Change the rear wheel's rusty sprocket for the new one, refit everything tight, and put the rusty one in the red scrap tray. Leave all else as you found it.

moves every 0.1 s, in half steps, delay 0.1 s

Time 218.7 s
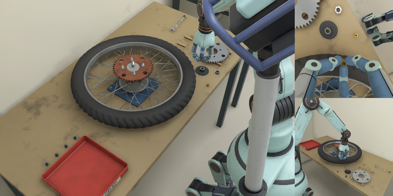C549 R559739515500600498476498403008t500488646i510507646m489506647e580618455

R548580498502516500500t500507497i492494495m509495495
R540572499502512500500
R532564500502510500500
R522554499
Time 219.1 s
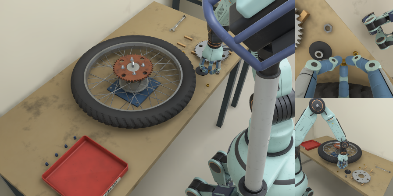C549 R570756514500600499465499406008t500488646i510506646m489506647e579623465

R512546500502502500500
R504536499
R502524498
R500512498
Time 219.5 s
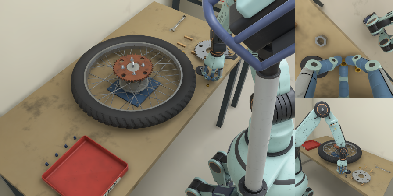C549 R573767514500600500462500407008t500487646i510506646m489506646e578628472

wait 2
Rt500504499i496497498m504498498
Rt500501500i499500500m501500500
Rt500498500i502501500m498501500
Rt500495500i504502500m496502500
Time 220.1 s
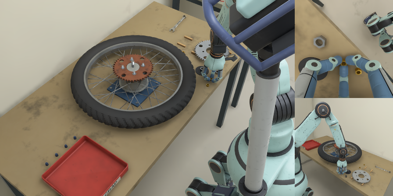C549 R573768514500600501462501407009t500487647i511506646m489506647e578629473

hold
hold
Rt500496501i503502501m497502501
Rt500496501i503502501m497502501
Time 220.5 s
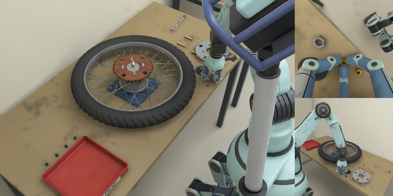C549 R573768514500600501462501407013t500485646i513507645m487507646e578629473

R500490502t500496501i504502501m496502501
R500466502t500496501
R500438500t500499500i501501500m499501500
R500420498t500501500
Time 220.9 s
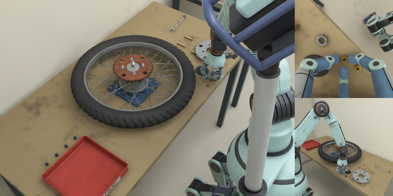C549 R573763515500600501462500407021t500481647i516509646m484509646e579627471

R500418500
R500422500498502498500
R500430500
R500440500
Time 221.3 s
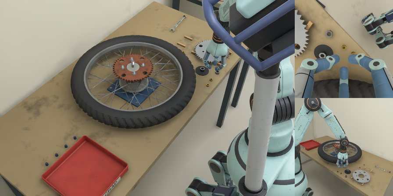C549 R573745514500600500461500408020t500482647i516509646m484509646e582619458

R500460500
R500482500
hold
hold
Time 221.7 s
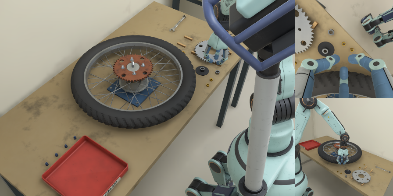C549 R573738514500600500461500408020t500482647i516509646m484509646e584616452

hold
Rt500497502i503501502m497501502
Rt500482505i516509505m484509505
Rt500462505i536520505m464520505
Rt500445500i547527500m453527500
Rt500456496i541524496m459524496
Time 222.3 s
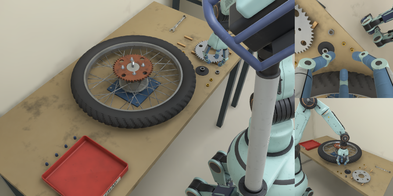C549 R573738514500600500461500408054t500464652i530517651m470517651e584616452

Rt500472494i525515494m475515494
hold
hold
hold
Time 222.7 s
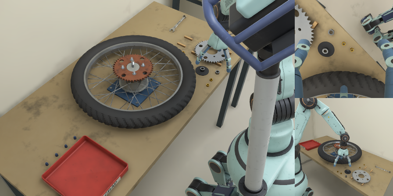C549 R573738514500600500461500408142t500419647i570540647m430540647e584616452

R500474500500502500500t500505500i496498500m504498500
R494448501500506500500t500513500i490494500m510494500
R469440496i490494500m510494500
R441446494500500500500t500510499i491495499m509495499
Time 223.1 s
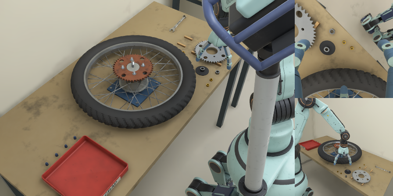C549 R573733514500600500460500409137t500424647i566538647m434538647e584614449

R416466493500494500500t500506500i491495500m509495500
R398486489500492500500t500505500i490494500m510494500
R392498490500492500500t500505500i490494500m510494500
R392500488500490502500t500506500i490494500m510494500
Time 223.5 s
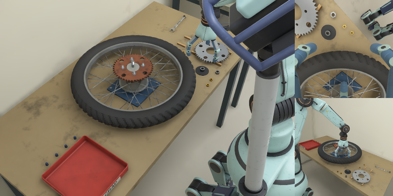C549 R556725512501600500462501407111t500435647i554531647m446531647e582614445

R392500488500492502500t500507500i490494500m510494500
R390502490498494502500t500508500i490494500m510494500
R392502490498496502500t500508500i490494496m510494496
R392502490500496502500t500509500i490494492m510494492
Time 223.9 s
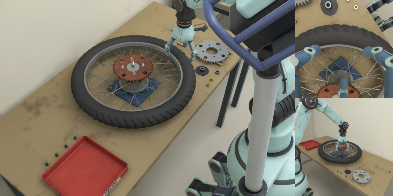C549 R532725510501600500468500405087t500443647i542524647m458524647e575617449

R392500488t500509500i488493487m512493487
R392500490t500510497i490494489m510494489
R392500490t500512492i491495493m509495493
R392500490t500512489i491495498m509495498
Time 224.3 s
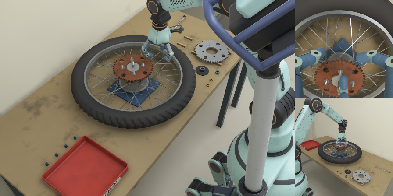C549 R508725507501600500470501405057t500454646i528516635m472516635e564623454

R396502489500502502500t500512489i495497500m505497500
R404502488500504502500t500510493i496498500m504497500
R412502489500506502500t500508497i497498500m503498500
R424506492500508502500t500506499
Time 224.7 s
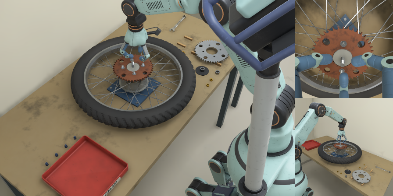C549 R485725504501600500468501405036t500470634i521512633m480512633e551632457

R445516495500508502500t500505500
R461524497t500505500
R482528498500502502500t500504499i498499499m502499499
R494526499t500505498i495498497m505498497
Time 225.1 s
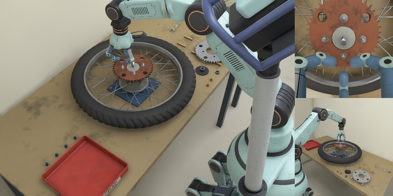C549 R472728503501600500464500407028t500477633i518510633m482510633e542641459

R500514500t500501500i500501500m500501500
Ri501501501m499501501
hold
hold
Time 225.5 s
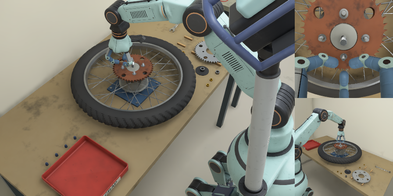C549 R471731503500600500463500407024t500480632i517510632m483510632e541642459

R500512502i501500500m499500500
R500526502
R500530500
R500528500
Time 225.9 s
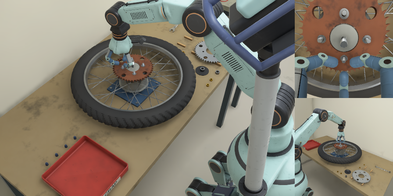C549 R471734503500600500463500407025t500479633i518511633m482510633e541643459

R500524500
R500518500
R500510500
hold
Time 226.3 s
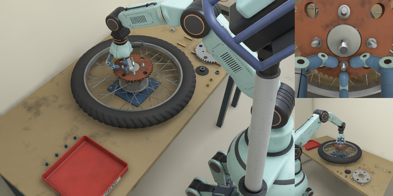C549 R471739503500600500463500407026t500479633i518510632m482510633e540645460

hold
Rt500505500i496498500m504498500
hold
Rm504498500
Rt500504500i496498500m504498500
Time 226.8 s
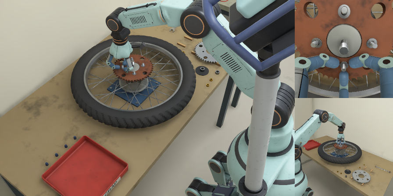C549 R471739503500600500463500407020t500483632i516509632m484509632e540645460

Ri496498500m504498500
Rt500504500m504498500
Rt500504500i497498500m504498500
Rt500499500i500499500m500499500
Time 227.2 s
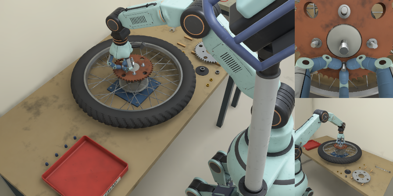C549 R471739503500600500463500407011t500487632i512507632m488507632e540645460

Rt500501498i497498497m503498497
Rt500502497i496497496m504497496
Rt500504498i495498497
Rm504497498
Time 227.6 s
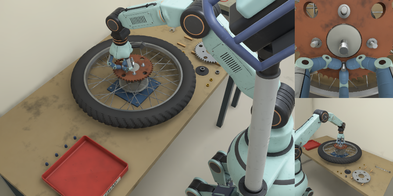C549 R471740503500600500463500407011t500486632i512507632m489507632e540645460

hold
hold
R500498500
R500494500
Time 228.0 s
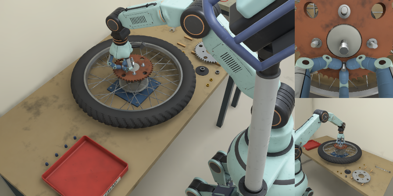C549 R471739503500600500463500407011t500487632i512507632m488507632e540645460

R500488500
R500484500
R500480500
R500478500
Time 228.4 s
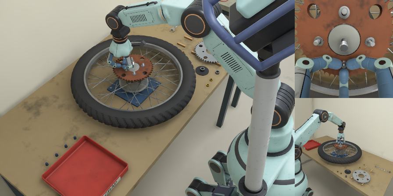C549 R471737503500600500463500407011t500487633i512507632m488507633e540644460

R500476500
R500478500
R500486500t500503498m505497497
hold
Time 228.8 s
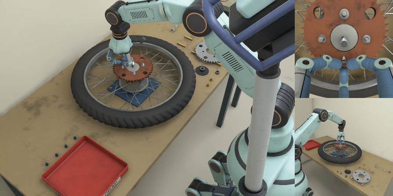C549 R471732503500600500463500407011t500487633i512507632m488507633e541642459

hold
hold
R504492469500504500500
R510486436500508500500
R515482411500516500500
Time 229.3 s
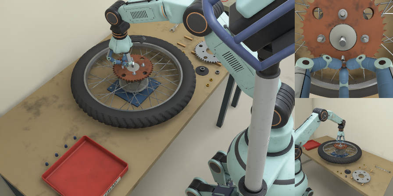C549 R472731501500600500462500407011t500487633i512507632m488507633e542641458

R515486397500526500500
R516488389498530500500
R517488387498528500500
R517488387498528500500
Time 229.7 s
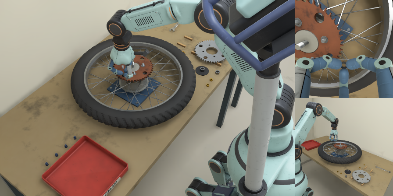C549 R475728479500600501447500415011t500487633i512507632m488507633e548630447

R516492389498526500500
R516508389498526498500
R516526393498526498500
R515544401500526500500
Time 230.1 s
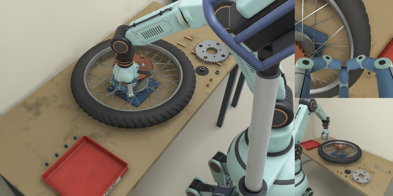C549 R479727454500600500431500428011t500487633i512507632m488507633e554623438

R514558405498526500500i496497498m506497496
R514566407498526500500
R512568410498526500500
R513570412498526500500
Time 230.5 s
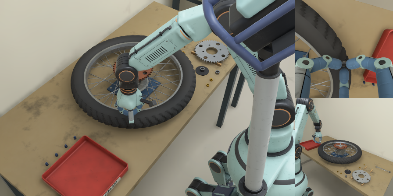C549 R483739433500600501418501443011t500487633i512507633m489507633e552623432

R513568412498526500500
R513564416498526502500
R514562420498526502500
R511558432498520500500
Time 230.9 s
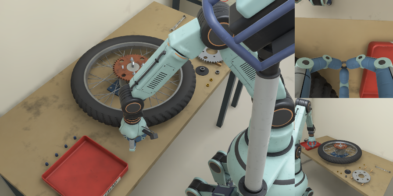C549 R486754413500600500408500461011t500487633i512507633m489507633e544628425

R509554444
R505550461
R503544477
R501536490500498500500
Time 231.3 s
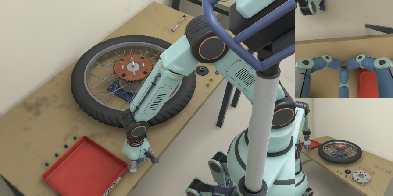C549 R488766401500600500405500469011t500487633i512507633m489507633e537634418

R500526498
R500512500
hold
hold
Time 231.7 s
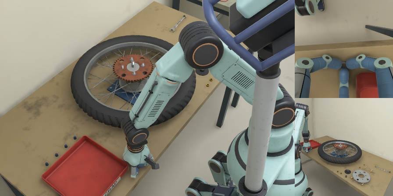C549 R488771400500600500405500468011t500486632i512507632m489507632e534637417

Rt500502499i497499498m502498498
Rt500500501i499500500m501500500
Rt500498500i502501500m498501500
Rt500495500i504502500m496502500
Rt500492500i507504500m493504500
Rt500491501i508505501m492504501
Rt500492501m492504501
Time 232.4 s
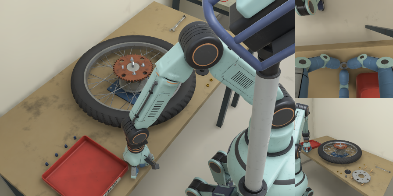C549 R488772400500600500405500468019t500482631i515509631m485509631e534637417

Rt500494502i505503502
R500490502m495502502
R501464504t500499501m497502501
R501434508t500505499i497499499m503498499
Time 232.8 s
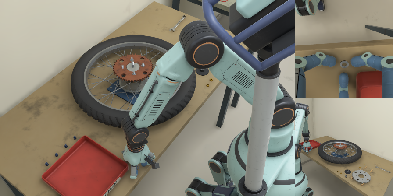C549 R488770400500600500405500468033t500475633i521512633m479512633e534636417

R502412512500498500500t500507498i494497497m506497497
R502400516500494500500t500502499i498499499m501499499
R500394518500490500500t500502500i497498499m503499499
R501394522500490500500t500499501i500500501m500500501
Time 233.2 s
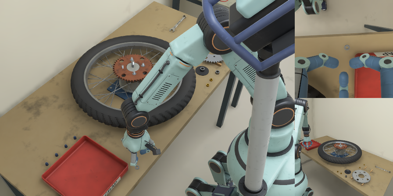C549 R489750403500600500406500465024t500480631i517510631m482510631e545627420

R502396528500492498500t500501499i497498499m503498499
R502410544t500499501i502501502m499500502
R503432572502502500500i502501501
R506460594502508500500
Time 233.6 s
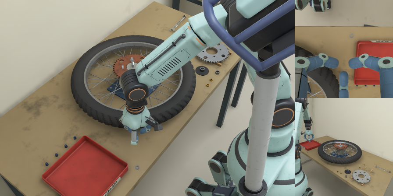C549 R489729411500600500408500461023t500480632i517510632m483510632e559618425

R506486606500510498500t500499500
R506502608500512498500
R506506610502512500500
R507506612502512500500
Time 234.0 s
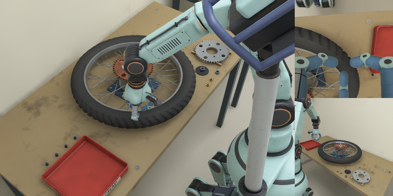C549 R490726434500600499405500469026t500479632i518511632m482510633e563617431

R506506608502512500500
R506506610502512500500
R506506610502510500500
R508506608502508500500
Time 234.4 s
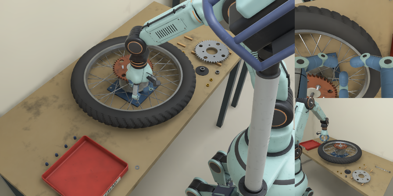C549 R491727459500600499403500477026t500479632i518511632m482510633e562618437

R506506610502508500500
R506506610502508500500
R506504604502506500500
R506504594
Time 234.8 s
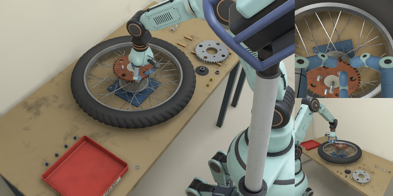C549 R492728483500600499402500483026t500479632i518511632m482510633e559622446

R505506584
R503506570
R504504560502502500500
R504508546
